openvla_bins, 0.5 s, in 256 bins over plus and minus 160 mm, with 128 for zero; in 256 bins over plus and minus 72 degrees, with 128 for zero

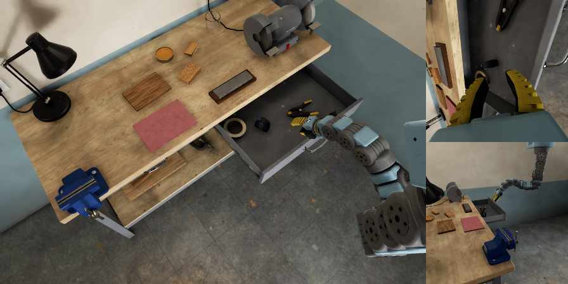R 365 -65 1198, -32 -7 94, 74 60 30, 39. Base. Camera 1222, -2 -47 -88

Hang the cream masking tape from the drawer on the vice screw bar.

56 116 149 125 147 110 106 128 128 128
